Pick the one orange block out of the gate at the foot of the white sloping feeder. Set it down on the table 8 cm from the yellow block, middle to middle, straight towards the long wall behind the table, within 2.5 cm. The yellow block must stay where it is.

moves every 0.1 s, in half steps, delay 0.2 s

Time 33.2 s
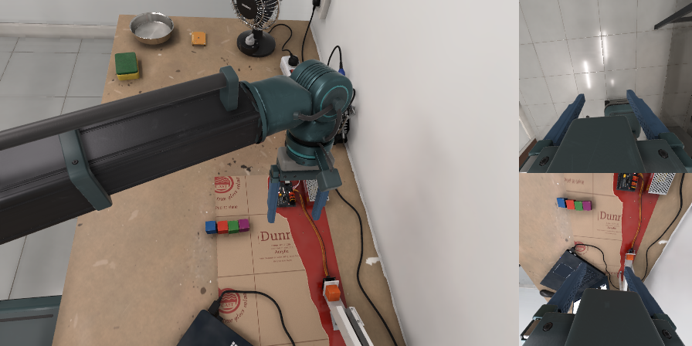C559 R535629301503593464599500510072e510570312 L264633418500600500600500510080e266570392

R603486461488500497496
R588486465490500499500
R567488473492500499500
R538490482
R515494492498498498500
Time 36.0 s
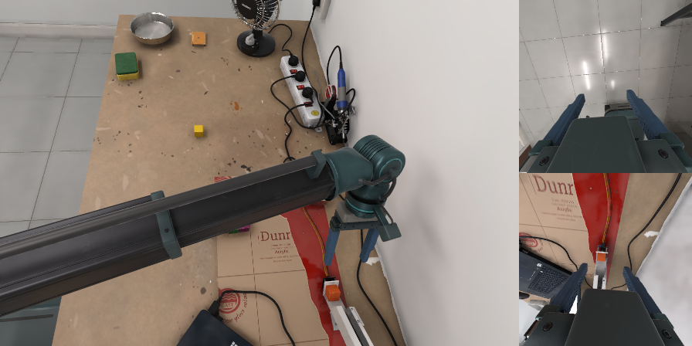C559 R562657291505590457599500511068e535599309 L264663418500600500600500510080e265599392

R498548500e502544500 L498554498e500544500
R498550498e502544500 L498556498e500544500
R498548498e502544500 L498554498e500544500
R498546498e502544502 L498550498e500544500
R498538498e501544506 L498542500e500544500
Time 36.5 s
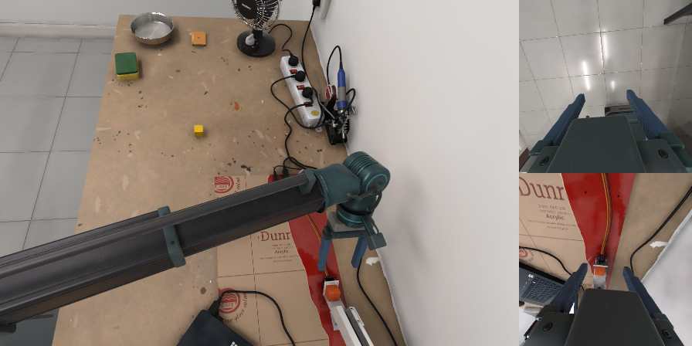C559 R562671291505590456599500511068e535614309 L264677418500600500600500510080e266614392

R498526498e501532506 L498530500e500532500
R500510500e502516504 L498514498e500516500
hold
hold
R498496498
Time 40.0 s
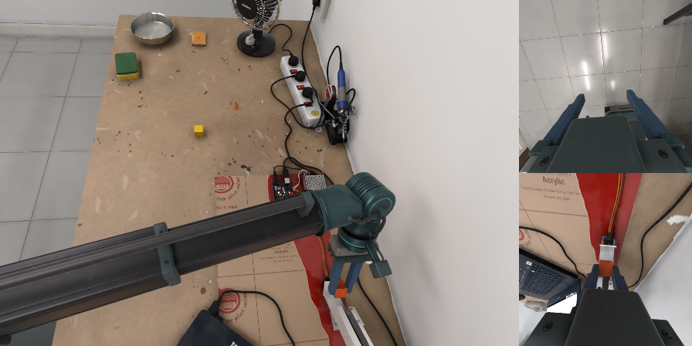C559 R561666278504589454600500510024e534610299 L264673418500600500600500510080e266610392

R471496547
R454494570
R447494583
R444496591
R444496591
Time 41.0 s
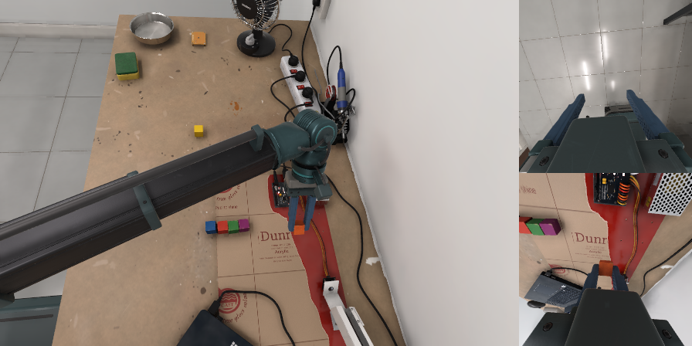C559 R539666314504589454600500510024e515610328 L264673418500600500600500510080e266610392

R444516597524500503500
R444518597528500503500
R444516597528502503500
R441512598528500503500
R444510597528500503500
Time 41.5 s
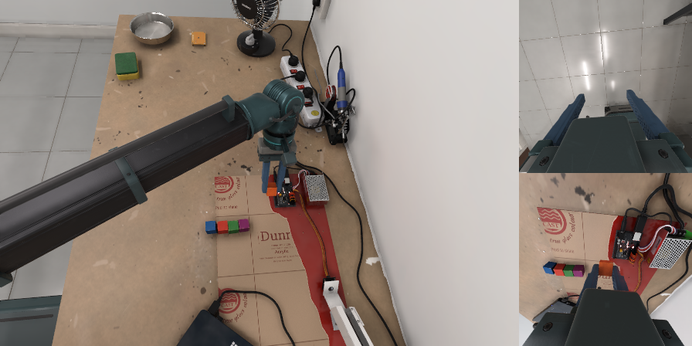C559 R523670343503596472600500510024e501610345 L264673418500600500600500510080e266610392

R444506597528500503500
R444504597528500503500
R443500599528500503500
R443498599528500503500
R444494597528500503500
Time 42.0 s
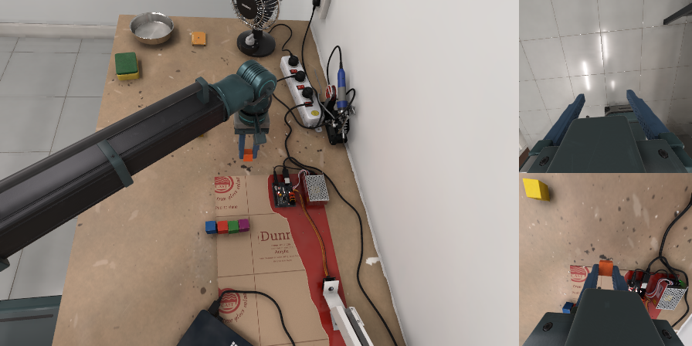C559 R508673369500600497600500510024e489610355 L264673418500600500600500510080e266610392

R446492593528500503500
R456490576522500502500
R466490555516500502500
R483492528510500501500
R493494507
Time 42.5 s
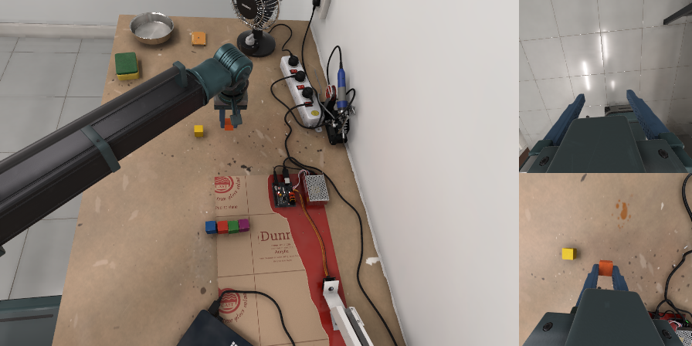C559 R496672392498599517600500510024e479610362 L264673418500600500600500510080e266610392

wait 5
R498496498
hold
hold
R498500498 L498500498
R498512498e500516500 L498514498e500516500
R498528498e500532500 L498530498e500532500
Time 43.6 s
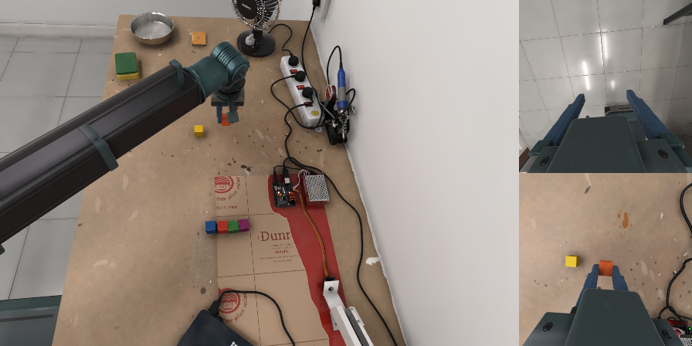C559 R495672393498598519600500510024e478610363 L264673418500600500600500510080e266610392

R500542498e502542502 L498542500e500542502
R500544498e502546502 L500546500e500546502
R498538498e500542500 L500540498e500542500
R498522498e500528500 L498524498e500528500
L498506498
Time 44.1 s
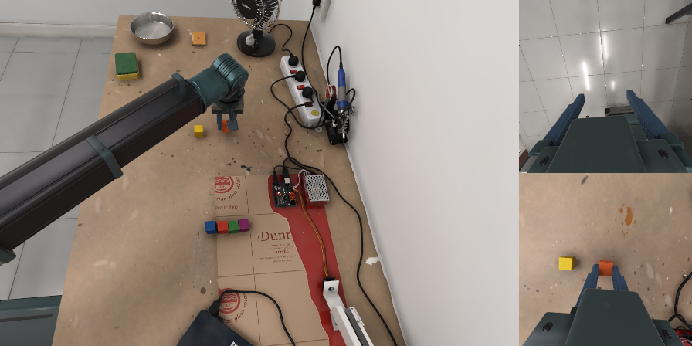C559 R495680393498598519600500510024e478618362 L264681418500600500600500510080e266618392

hold
hold
hold
R498496500500500500528
hold
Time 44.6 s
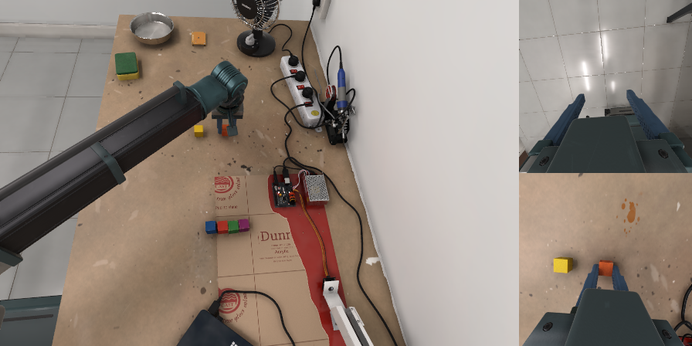C559 R495684393498598519600500510024e478622362 L264685418500600500600500510080e266622392

hold
hold
hold
hold
hold
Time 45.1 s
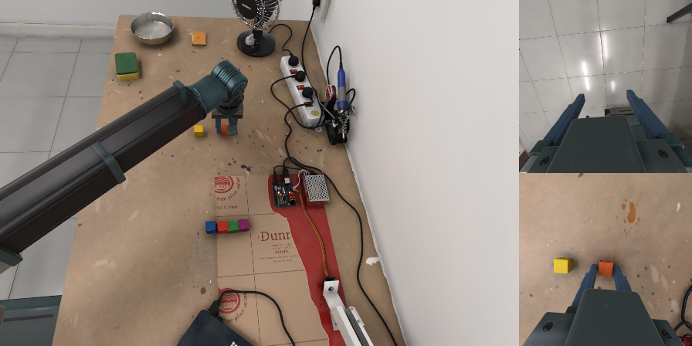C559 R495684393498598519600500510045e478622363 L264685418500600500600500510080e266622392

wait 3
R498492498 L498494498
R498482498e500486500 L498482498e500486500
R500464498e500470500 L498466498e500470500
R500448498e502458498 L498450498e500458500
R498438498e501454494 L500440498e500454502
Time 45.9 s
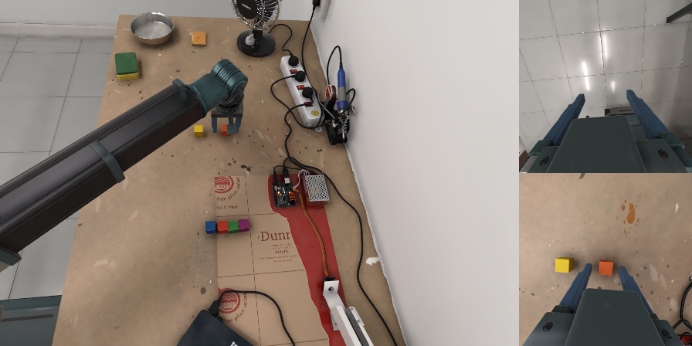C559 R495681393498598519600500510052e478619362 L264682418500600500600500510080e266619392

R498436498e501454494 L500438500e500454502
R498440498e500456498 L500440500e500456502
R498440498e500456500 L498440498e500456500
R498448500e500456504 L498448498e500456500
R498462498e499466506 L498462498e500466500
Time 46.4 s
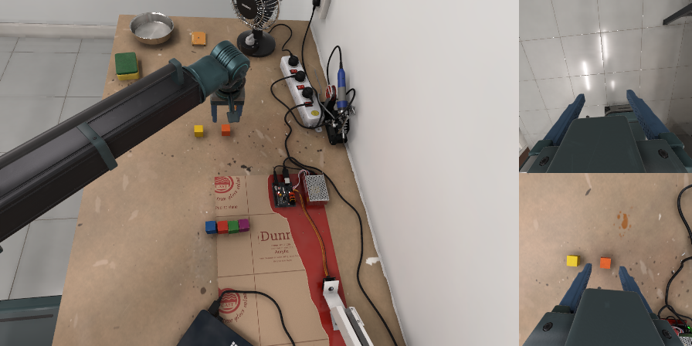C559 R495669393498598520600500510052e479609362 L264670418500600500600500510080e266609392

hold
hold
R500498500
hold
hold
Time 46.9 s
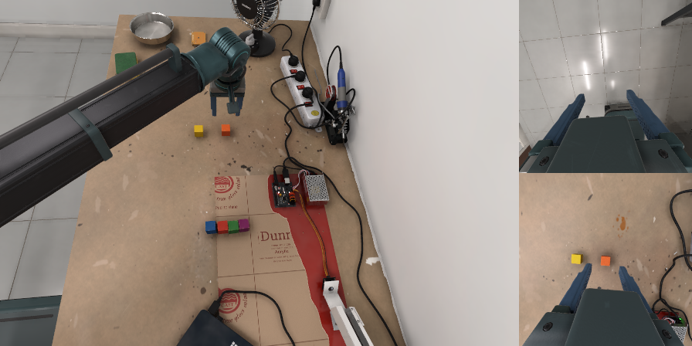C559 R495664393498598519600500510052e478602362 L264665418500600500600500510080e266602392

R498496498
hold
hold
hold
hold
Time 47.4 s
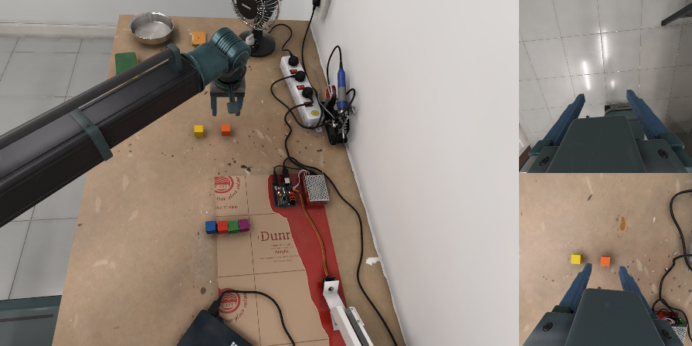C559 R495664393498598519600500510052e478602362 L264665418500600500600500510080e266602392

hold
hold
hold
hold
hold
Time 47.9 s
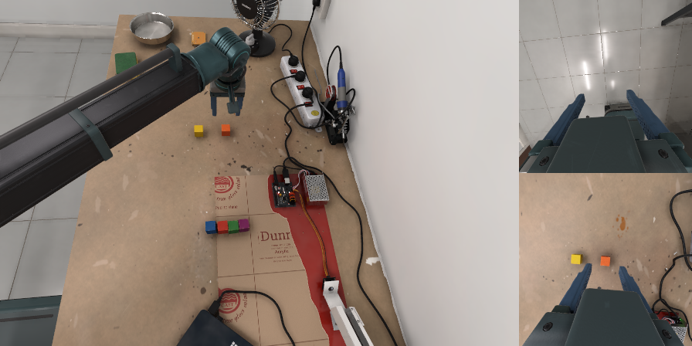C559 R495664393498598519600500510052e478602362 L264665418500600500600500510080e266602392

done
